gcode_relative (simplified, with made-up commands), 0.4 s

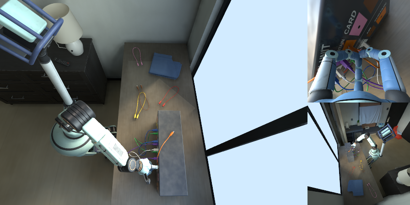R 422 -369 165, 54 -13 -83, -81 18 -56, 0, tips 0 -6 130, 8 3 135, -8 4 134. Base. Camera 369 -411 1208, 13 43 -89, 98 -20 5

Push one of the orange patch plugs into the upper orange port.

G91 G1 X4.4 Y-0.9 Z0.2 A0.0 B0.0 C0.0 S19.7
M100 (thumb) 0.0 1.1 -0.9
M100 (middle) 1.3 0.4 -1.0
